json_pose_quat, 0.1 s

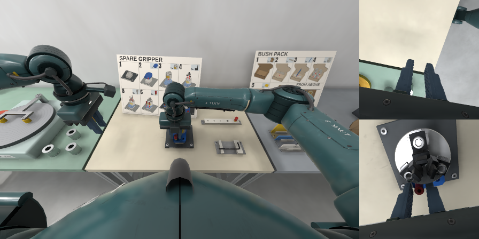R 397 17 915, 0 1 -100, -1 -100 -1, 22. L 359 270 1023, 0 1 -100, -100 0 0, 20. Base. Head 0 48. Camera 108 0 1340, 67 0 -74, 0 -100 0
{"right": {"position": [0.397, 0.017, 0.915], "rotation": [0.003, -1.000, 0.004, 0.001], "gripper": 0.022}, "left": {"position": [0.359, 0.270, 1.023], "rotation": [0.004, -0.708, 0.706, 0.005], "gripper": 0.020}, "base": [0.000, 0.000, 0.000], "head": [0.002, 0.838]}

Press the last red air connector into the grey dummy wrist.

{"right": {"position": [0.397, 0.017, 0.920]}, "head": [0.003, 0.838]}
